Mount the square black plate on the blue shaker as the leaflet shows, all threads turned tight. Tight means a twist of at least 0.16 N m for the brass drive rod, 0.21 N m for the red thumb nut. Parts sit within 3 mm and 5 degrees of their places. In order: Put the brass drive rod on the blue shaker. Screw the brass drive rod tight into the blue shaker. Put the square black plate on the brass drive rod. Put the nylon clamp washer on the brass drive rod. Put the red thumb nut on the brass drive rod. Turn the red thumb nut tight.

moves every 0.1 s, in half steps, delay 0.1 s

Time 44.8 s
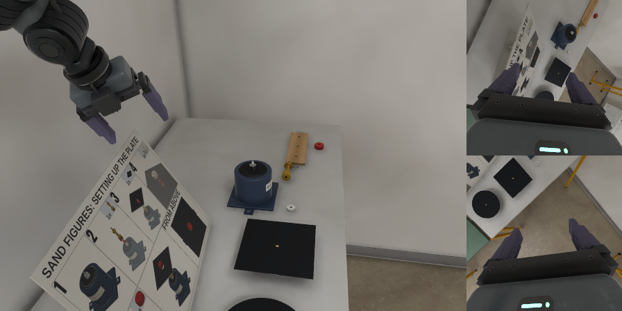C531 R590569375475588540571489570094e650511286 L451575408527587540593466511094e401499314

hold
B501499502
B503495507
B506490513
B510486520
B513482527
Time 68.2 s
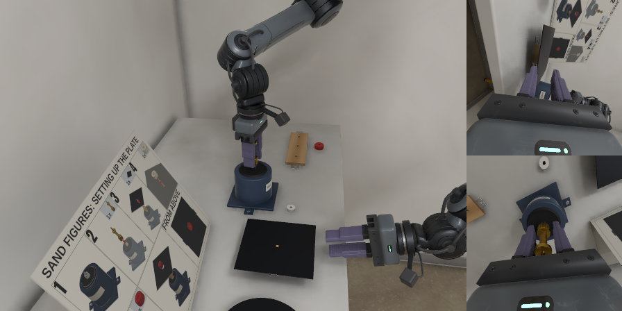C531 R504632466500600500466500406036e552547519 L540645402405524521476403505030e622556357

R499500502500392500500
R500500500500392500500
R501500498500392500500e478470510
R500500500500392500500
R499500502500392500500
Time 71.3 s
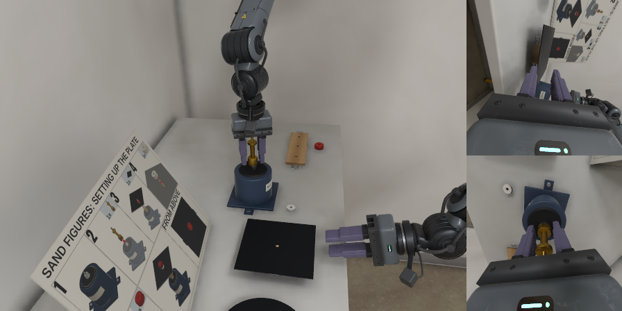C531 R504632466500600500401500487030e525512515 L540645402405524521476403505030e622556357

hold
hold
hold
R500500500500544500500
R500500500500590500500
R500500500500604500500
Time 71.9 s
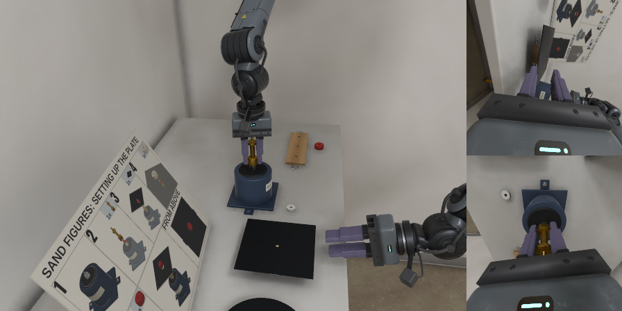C531 R504632466500600500401500511025e526513516 L540645402405524521476403505030e622556357

R500500500500604500500
R500500500500606500500
R500500500500606500500
R500500500500604500500
R500500500500604500500
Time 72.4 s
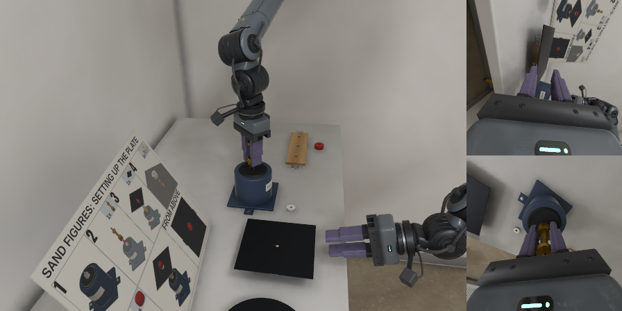C531 R503632466500600500457500590025e533522521 L540645402405524521476403505030e622556357

R501500498500606500500
R501500498500606500500
R501500498500604500500
R501500498500604500500
R501500498500604500500
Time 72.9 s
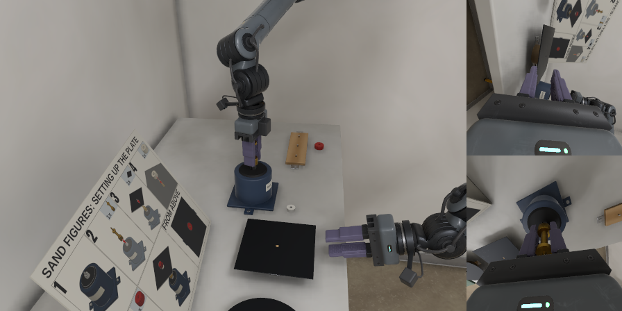C531 R504632466500600500554500584025e539531522 L540645402405524521476403505030e622556357

R501500498500606500500
R501500498500606500500
R499500497500604500500
R499500497500604500500
R499500497500606500500
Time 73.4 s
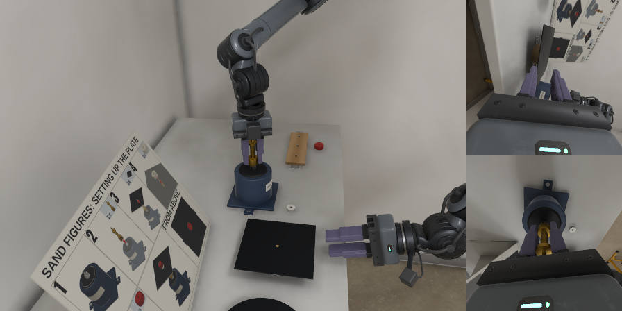C531 R504632466500600500600500499025e545539522 L540645402405524521476403505030e622556357

R499500497500606500500e518520494
R499500497500604500500
R499502497500604500500
R498502499499606502500
R498502499499606502500e509510496
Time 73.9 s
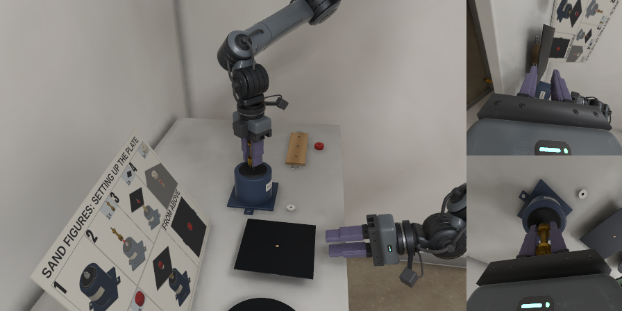C531 R504632466500600500552500415025e550545519 L540645402405524521476403505030e622556357

R498502499500606500500e500502500
R498502499500604500500e500500500
R498502499500596500510
R498502499500560500500
R498502499500522500500
